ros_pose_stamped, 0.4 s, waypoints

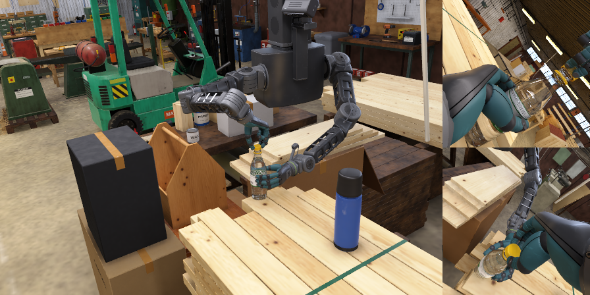R 468 -391 1492, 2 -2 -100, -26 97 -2, 23, tips 17 31 123, 24 70 125, 6 68 125, -10 43 56. L 464 -388 1369, -34 -94 2, -94 34 0, 53, tips 15 -13 124, 20 -80 125, 4 -81 125, -13 -82 121. Base. Camera 1708 -914 2090, -87 27 -40, 33 94 -8
right_pose: {position: {x: 0.4676, y: -0.3914, z: 1.4923}, orientation: {x: -0.131, y: 0.991, z: -0.010, w: 0.011}}
right_gripper: {position: 0.0232}
right_thumb: {thumb_x: 0.0172, thumb_y: 0.0307, thumb_z: 0.1233}
right_index: {index_x: 0.0239, index_y: 0.0696, index_z: 0.1255}
right_middle: {middle_x: 0.0064, middle_y: 0.0681, middle_z: 0.1245}
right_ring: {ring_x: -0.0099, ring_y: 0.0434, ring_z: 0.0559}
left_pose: {position: {x: 0.4639, y: -0.3881, z: 1.3695}, orientation: {x: 0.403, y: -0.573, z: 0.411, w: 0.584}}
left_gripper: {position: 0.0528}
left_thumb: {thumb_x: 0.0150, thumb_y: -0.0129, thumb_z: 0.1245}
left_index: {index_x: 0.0203, index_y: -0.0805, index_z: 0.1252}
left_middle: {middle_x: 0.0038, middle_y: -0.0810, middle_z: 0.1250}
left_ring: {ring_x: -0.0130, ring_y: -0.0820, ring_z: 0.1214}
base: {forward: 0.0000, left: 0.0000, turn_left: 0.000}

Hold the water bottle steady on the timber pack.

right_pose: {position: {x: 0.4674, y: -0.3918, z: 1.5018}, orientation: {x: -0.131, y: 0.991, z: -0.016, w: 0.010}}
right_gripper: {position: 0.0081}
right_thumb: {thumb_x: 0.0202, thumb_y: 0.0578, thumb_z: 0.1122}
right_index: {index_x: 0.0219, index_y: 0.0556, index_z: 0.1220}
right_middle: {middle_x: 0.0060, middle_y: 0.0546, middle_z: 0.1195}
right_ring: {ring_x: -0.0099, ring_y: 0.0435, ring_z: 0.0559}
left_pose: {position: {x: 0.4645, y: -0.3875, z: 1.3693}, orientation: {x: 0.404, y: -0.573, z: 0.411, w: 0.583}}
left_gripper: {position: 0.0384}
left_thumb: {thumb_x: 0.0166, thumb_y: -0.0445, thumb_z: 0.1180}
left_index: {index_x: 0.0200, index_y: -0.0630, index_z: 0.1225}
left_middle: {middle_x: 0.0041, middle_y: -0.0716, middle_z: 0.1233}
left_ring: {ring_x: -0.0128, ring_y: -0.0778, ring_z: 0.1208}
